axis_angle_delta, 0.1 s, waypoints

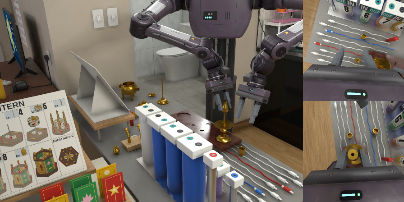R 367 76 192, 36 35 -87, 71 -71 1, 33. L 491 166 213, 36 -21 -91, -50 -87 0, 50. Base. Camera 1552 199 733, -86 -33 -39, -34 94 -5

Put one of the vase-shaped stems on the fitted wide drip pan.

right position: 0.0 0.0 -3.8; rotation: 0.98 0.21 0.05 0.7; gripper: 0.0
left position: 0.0 0.0 0.0; rotation: 0.04 -0.58 -0.81 0.4
base: 0.0 0.0 0.0
